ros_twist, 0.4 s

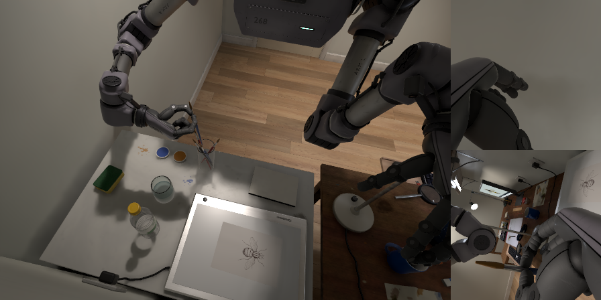R 288 -191 330, -64 76 12, 66 62 -42, 0, tips 15 37 108, 21 53 109, 5 44 63, -12 42 56, -28 40 51. L 553 192 501, 39 -43 -82, -91 -28 -30, 96, tips 15 12 123, 26 -105 124, 5 -106 125, -16 -106 122, -40 -102 103. Base. Camera 716 -35 821, -56 -8 -83, -22 97 6

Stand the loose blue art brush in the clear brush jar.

right_twist: {linear: {x: 0.006, y: -0.001, z: -0.131}, angular: {x: -0.11, y: 0.16, z: -0.01}}
right_gripper: {position: 0.000}
right_thumb: {thumb_x: 0.003, thumb_y: 0.003, thumb_z: -0.001}
right_index: {index_x: 0.000, index_y: 0.000, index_z: 0.000}
right_middle: {middle_x: 0.000, middle_y: 0.000, middle_z: 0.000}
right_ring: {ring_x: 0.000, ring_y: 0.002, ring_z: 0.000}
right_little: {little_x: 0.000, little_y: 0.000, little_z: 0.000}
left_twist: {linear: {x: 0.000, y: 0.000, z: 0.000}, angular: {x: 0.00, y: 0.00, z: 0.00}}
left_gripper: {position: 0.096}
left_thumb: {thumb_x: 0.000, thumb_y: 0.000, thumb_z: 0.000}
left_index: {index_x: 0.000, index_y: 0.000, index_z: 0.000}
left_middle: {middle_x: 0.000, middle_y: 0.000, middle_z: 0.000}
left_ring: {ring_x: 0.000, ring_y: 0.000, ring_z: 0.000}
left_little: {little_x: 0.000, little_y: 0.000, little_z: 0.000}
cmd_vel: {linear: {x: 0.000, y: 0.000}, angular: {z: 0.000}}
